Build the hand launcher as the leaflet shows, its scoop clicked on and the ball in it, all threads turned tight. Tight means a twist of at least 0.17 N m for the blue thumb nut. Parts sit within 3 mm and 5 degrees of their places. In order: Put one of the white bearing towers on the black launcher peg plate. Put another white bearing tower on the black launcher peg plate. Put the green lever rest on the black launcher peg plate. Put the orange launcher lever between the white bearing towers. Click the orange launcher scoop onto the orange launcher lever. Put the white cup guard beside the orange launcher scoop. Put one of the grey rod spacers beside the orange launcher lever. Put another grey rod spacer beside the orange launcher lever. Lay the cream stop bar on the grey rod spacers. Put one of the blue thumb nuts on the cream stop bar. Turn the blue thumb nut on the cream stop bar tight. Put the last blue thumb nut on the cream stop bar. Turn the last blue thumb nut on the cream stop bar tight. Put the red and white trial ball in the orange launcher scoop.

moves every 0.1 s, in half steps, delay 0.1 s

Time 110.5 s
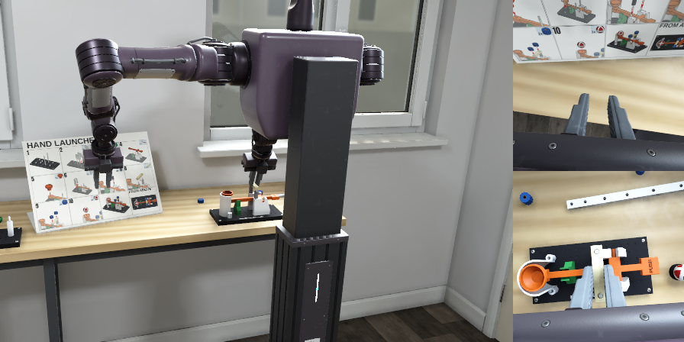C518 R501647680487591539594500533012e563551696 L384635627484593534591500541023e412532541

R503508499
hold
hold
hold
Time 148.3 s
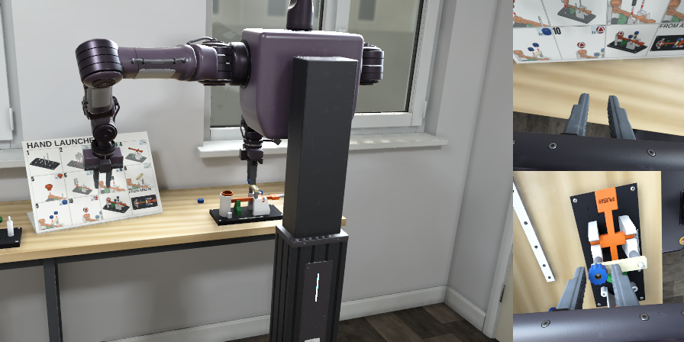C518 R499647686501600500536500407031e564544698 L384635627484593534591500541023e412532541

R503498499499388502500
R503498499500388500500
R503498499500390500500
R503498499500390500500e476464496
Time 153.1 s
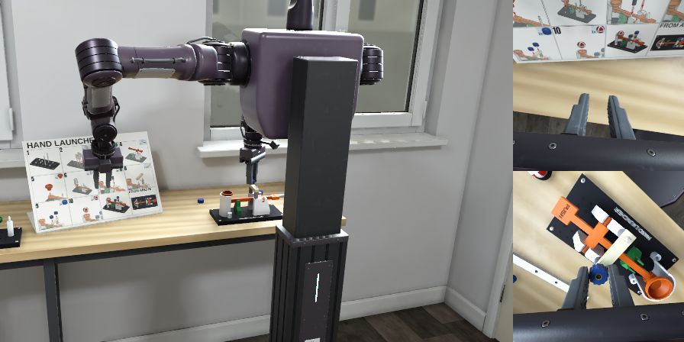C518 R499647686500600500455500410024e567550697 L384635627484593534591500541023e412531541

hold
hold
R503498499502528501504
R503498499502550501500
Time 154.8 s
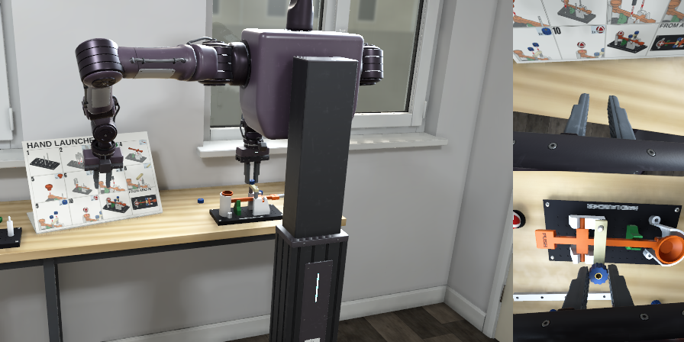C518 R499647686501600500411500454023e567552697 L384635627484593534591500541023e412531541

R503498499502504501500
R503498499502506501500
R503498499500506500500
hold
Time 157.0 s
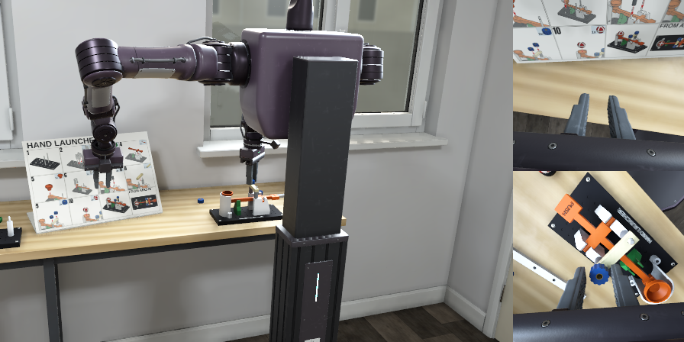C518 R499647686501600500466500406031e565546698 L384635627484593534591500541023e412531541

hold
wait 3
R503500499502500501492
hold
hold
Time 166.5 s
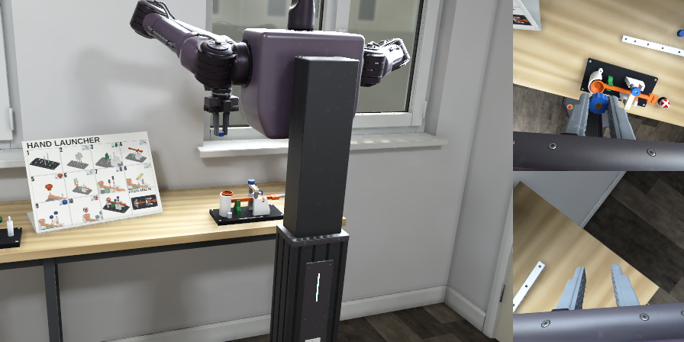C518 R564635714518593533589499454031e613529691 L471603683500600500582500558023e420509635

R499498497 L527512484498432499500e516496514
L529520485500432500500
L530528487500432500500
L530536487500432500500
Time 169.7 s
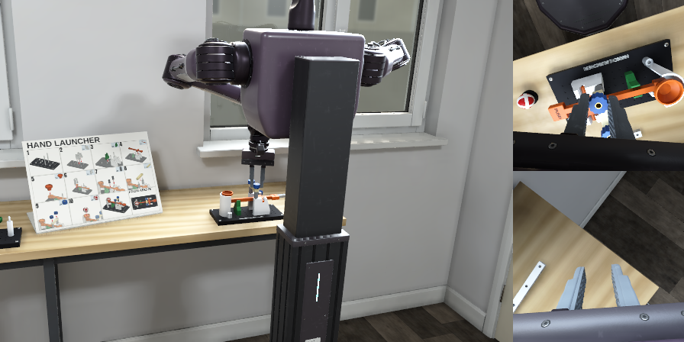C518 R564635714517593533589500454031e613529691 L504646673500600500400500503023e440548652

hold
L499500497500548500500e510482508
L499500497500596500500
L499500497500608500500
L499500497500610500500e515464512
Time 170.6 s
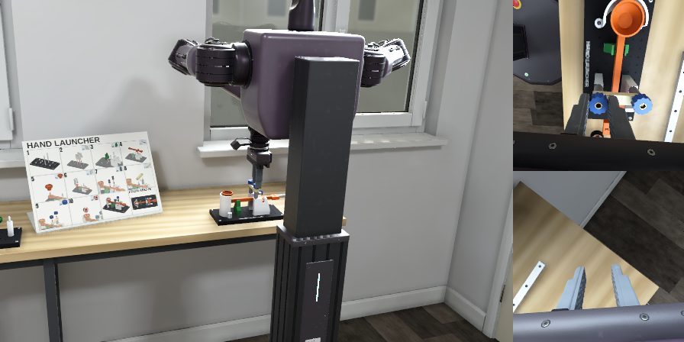C518 R564635714517593533589500454031e613530691 L504646673500600500478500598023e444537656

L499500497500612500500
L499500497500612500500e527464507
L499500497500610500500
L499500497500610500500e532462505
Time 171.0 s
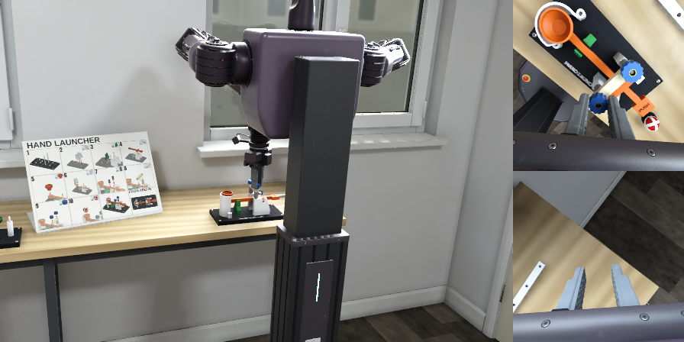C518 R564635714517593533589500454031e613529691 L504646673500600500551500586023e449528658

L499500497500610500500e527472503
L499500497500612500500e510492501
L499500497500612500500e502500501
L499500497500610500500e502504501
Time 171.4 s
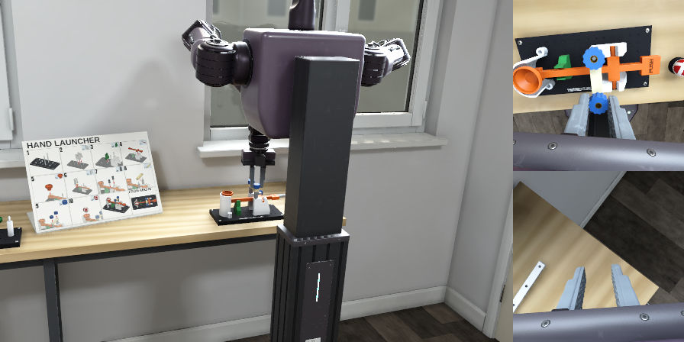C518 R564635714517593533589500454031e613529691 L504646673500600500600500507023e454522658

L499500497500610500500e502504501
L499500497500612500500e504500501
L499500497500612500500e504502501
L499500497500610500500e496508501
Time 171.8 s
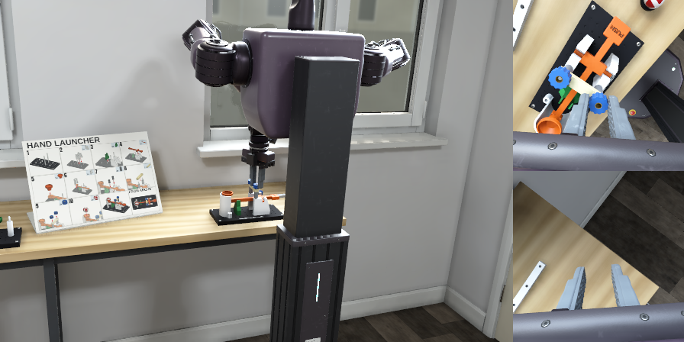C518 R564635714517593533589500454031e613529691 L504646673500600500570500429023e455522658

L499500497500610500500e502508501
L499500497500612500500e508498501
L499500497500612500500e502502501
L499500497500610500500e502504501
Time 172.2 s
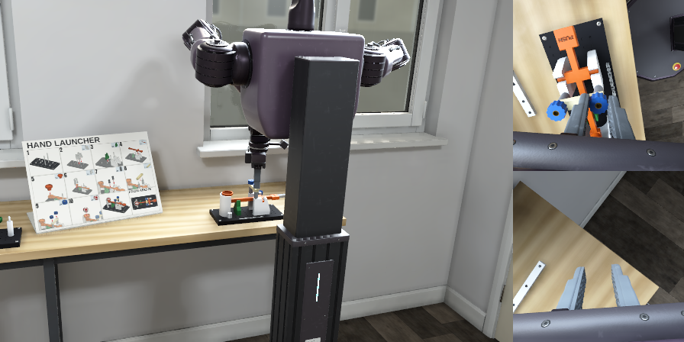C518 R564635714517593533589500454031e613529691 L504646673500600500492500400023e455522658

L499500497500610500500e510496501
L499500497500604500500
L499500497500564500500
hold
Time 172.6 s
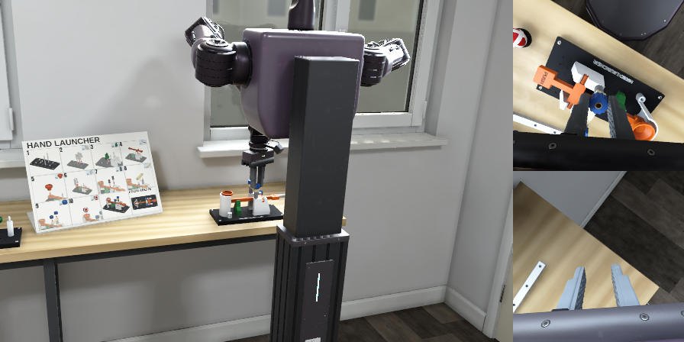C518 R563635714517593533589500454031e613529691 L504646673500600500428500431023e457520659

L499500497500502500500
hold
L499500497500500500510
L499500497500500500508
L499498497
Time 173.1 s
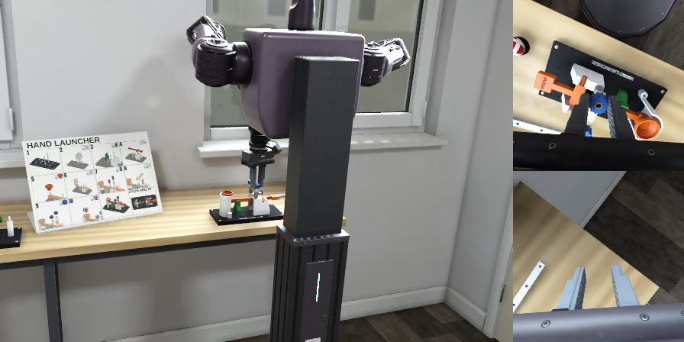C518 R564635714517593533589500454031e613529691 L504646673500600500422500438023e458519659

hold
L499496497500492500500
L499496497500452500500
L499498497500410500500
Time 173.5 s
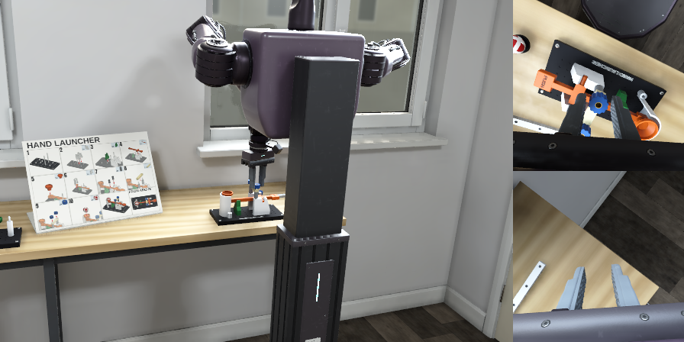C518 R564635714517593533589500454031e613529691 L504646673500600500427500432031e457519658

L499500497500392500500
L499500497502390501500
L499500497502390501500
L499498497500388500500
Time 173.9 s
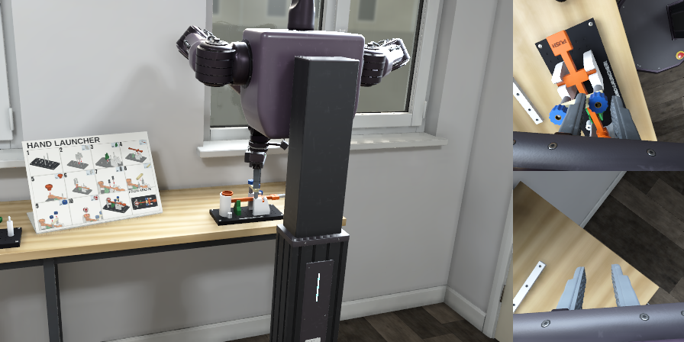C518 R563635714517593533589500454031e613529691 L504646673500600500500500400031e450527658

L501498498500388500500
L501500498502390501500
L499500497500390500500
L499500497500390500500e484530492
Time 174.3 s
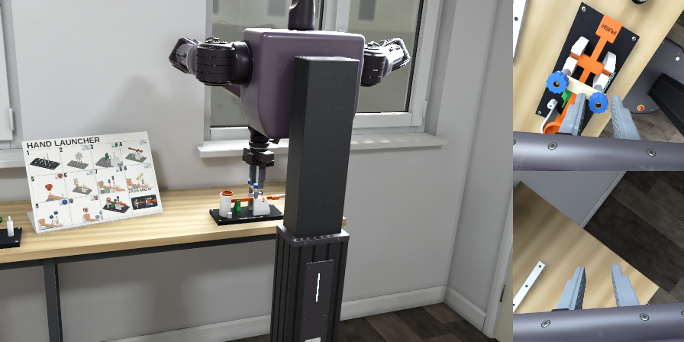C518 R564635714517593533589500454031e613529691 L504646673500600500568500427031e445536656

L499500497502390501500
L499498497502388501500
L499498497500388500500
L499500497500390500500
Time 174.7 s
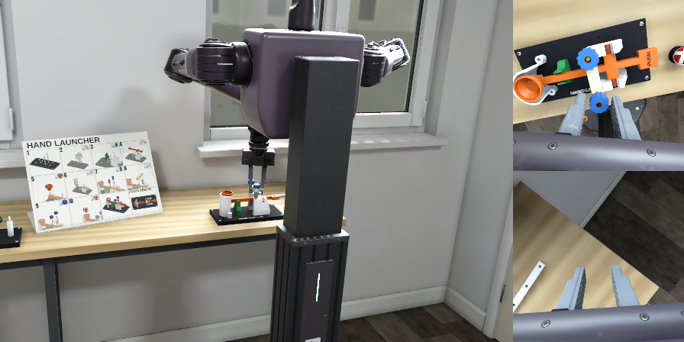C518 R564635714517593533589500454031e613529691 L504646673500600500599500515031e441543654

L499500497500390500500
L501498498500390500500e501508498
L499498497500388500500e504500501
L499498497500388500500e503494503
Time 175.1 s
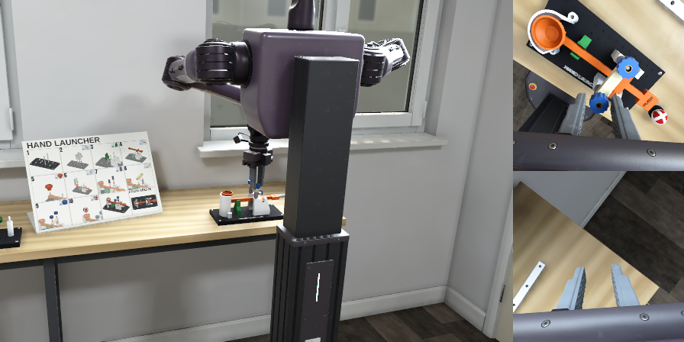C518 R563635714517593533589500454031e613529691 L504646673500600500554500584031e439549652

L499500497500390500500e502500501
L499498497500390500500e504498501
L499500496500388500500e502502501
L499500497500390500500e504502501
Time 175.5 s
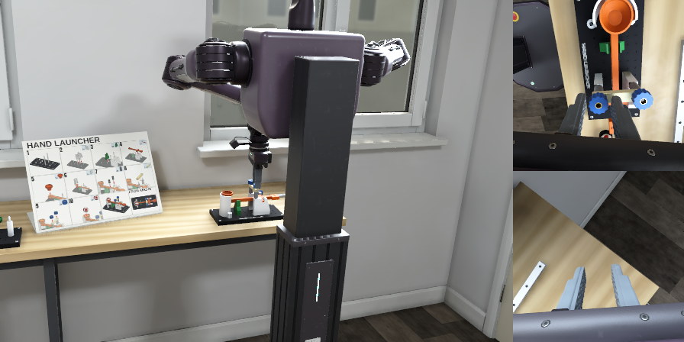C518 R564635714517593533589500454031e613529691 L504646673500600500471500596031e439548652

L499498497500390500500e501508498
L499498497500390500470e502500501
L499500497500388500500
L500498500502396501500e496522492
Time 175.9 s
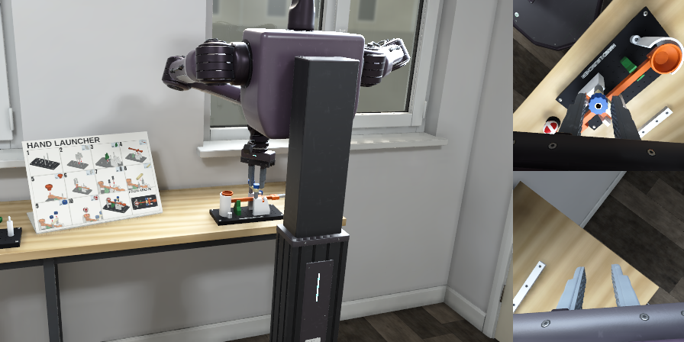C518 R564635714517593533589500454031e613529691 L504646673500600500409500541031e439549652

L499500497500436500500
L497500497500486500500
L499500497500544500500
L499500497500592500500e509472512
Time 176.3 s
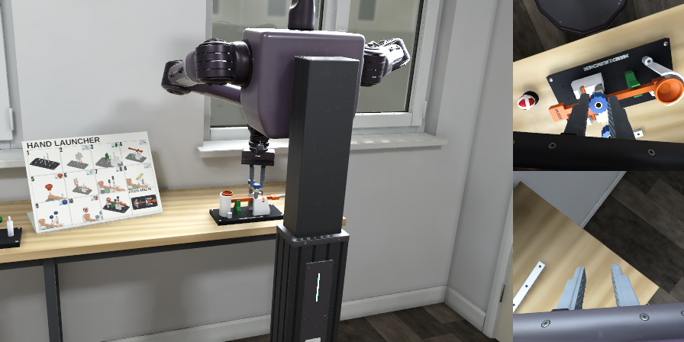C518 R564635714517593533589500454031e613529691 L504646673500600500400500510023e439552651

L499500497500610500500
L499500497500610500500
L499500497500610500500e513468511
L499500497500612500500
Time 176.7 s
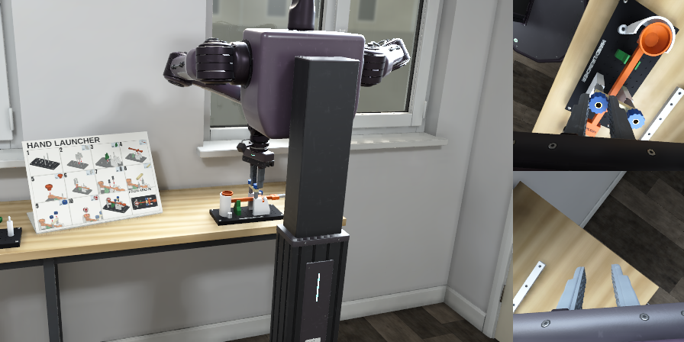C518 R564635714517593533589500454031e613529691 L504646673500600500439500580022e440546653

L499500497500612500500e513462511
L499500497500610500500
L499500497500610500500
L499500497500610500500e522464510
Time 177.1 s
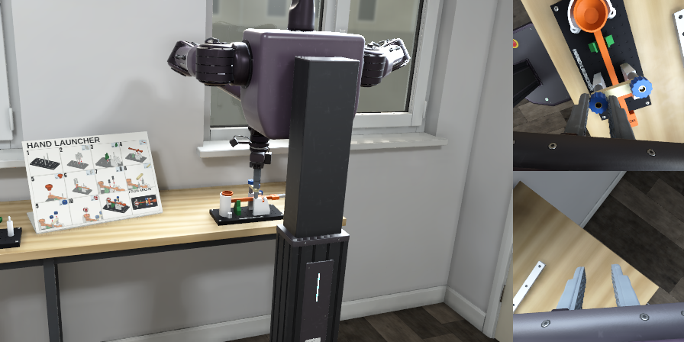C518 R564635714517593533589499454031e613530691 L504646673500600500510500599022e444538656

L499500497500612500500
L499500497500612500500
L499500497500610500500e531462507
L499500497500610500500
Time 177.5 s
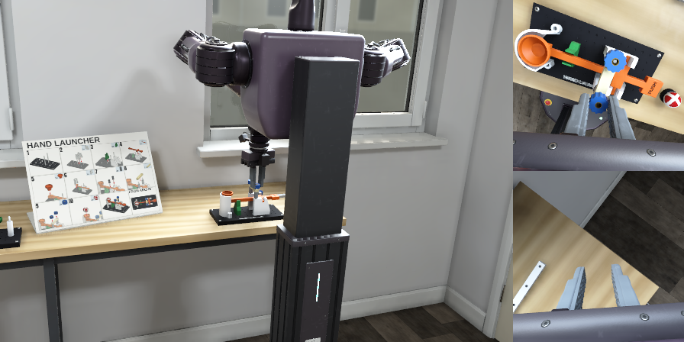C518 R564635714517593533589500454031e613530691 L504646673500600500588500548022e448530657

L499500497500612500500
L499500497500612500500e520478503
L499500497500610500500e506494502
L499500497501610498500e502500501
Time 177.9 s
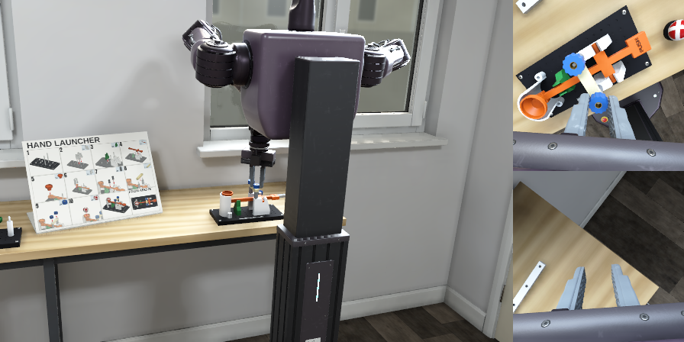C518 R564635714517593533589500454031e613530691 L504646673499600500597501475022e455522658

L499500497499612497500e500502500
L499500497498612499500e500502500
L499500497500610500500e502500501
L499500497500610500500e502502501
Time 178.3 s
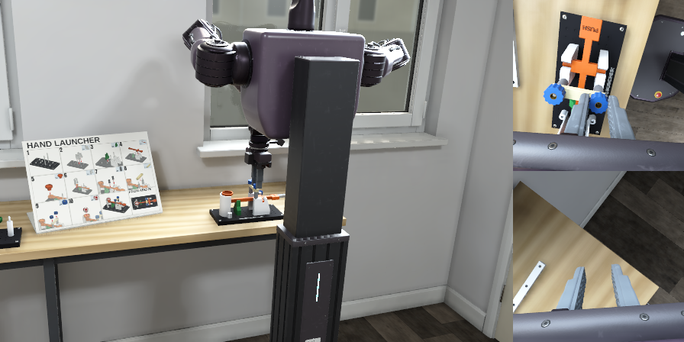C518 R564635714517593533589500454031e613529691 L504646673500600501534501406022e455522658

L499500497498612499500e502504501
L499500497498612499500e496510501
L499500497500610500500e502502501
L499500497500602500500
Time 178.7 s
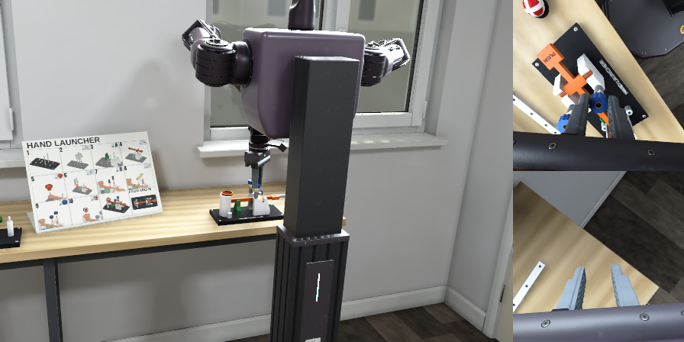C518 R564635714517593533589500454031e613529691 L504646673500600500451500413022e454522658

L499500497500564500500
hold
hold
L499500497500500500500
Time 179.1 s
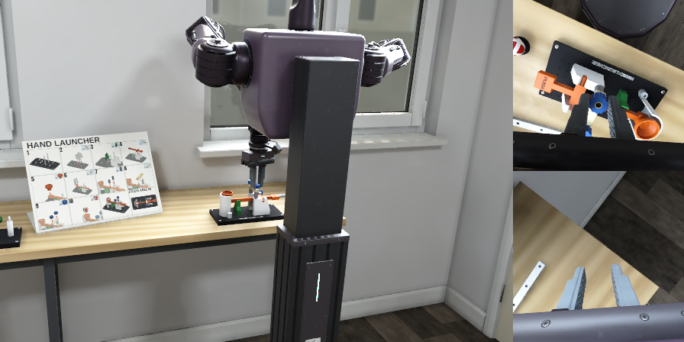C518 R564635714517593533589500454031e613529691 L504646673500600500422500438022e457520658

hold
L499500497500500500510
L499500497500500500508
hold
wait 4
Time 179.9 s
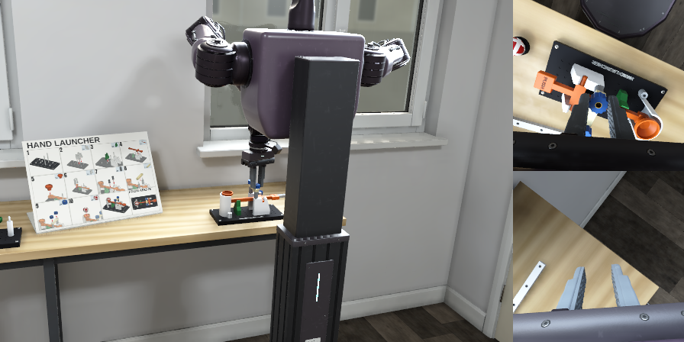C518 R564635714517593533589500454031e613529691 L504646673500600500422500438022e457520658

hold
hold
hold
L499498497500492500500
L499498497500452500500
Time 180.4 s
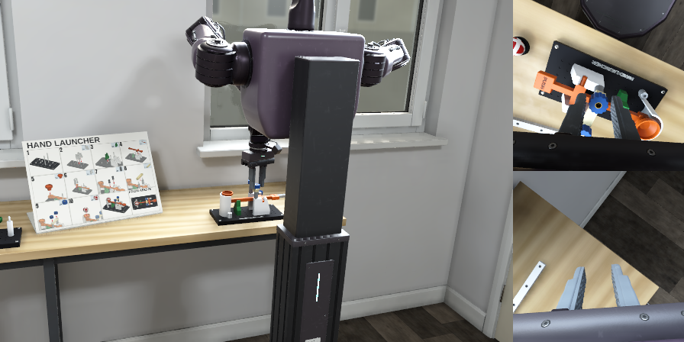C518 R564635714517593533589500454031e613529691 L504646673500600500422500437030e457520659

L499498497500410500500
L499500497500392500500
L499500497500390500500
L499498497502390501500
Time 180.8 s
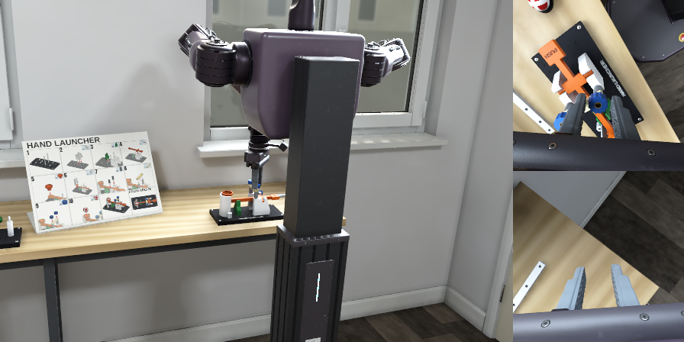C518 R564635714517593533589500454031e613529691 L504646673500600500468500405030e452525658

L499498497502390501500
L501500498500390500500
L501500498500388500500
L499500497500388500500e487534493
